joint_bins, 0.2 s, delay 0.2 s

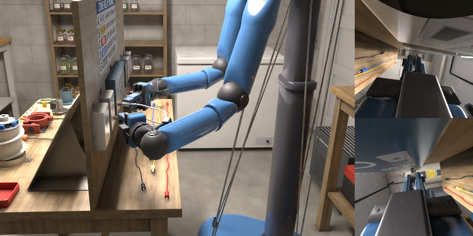R joints -27 6 83 93 -36 -3, 524 163 193, 44 90 0, 0 0 -100, 12. L joints 41 17 68 89 -103 -5, 524 317 193, 47 -88 0, 0 0 100, 12. Torso joints 772. Base. Camera 383 1402 601, -2 -94 -35, -100 2 1

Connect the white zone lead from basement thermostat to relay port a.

129 131 124 130 127 126 0 126 131 123 128 130 126 1 128 128 128 128
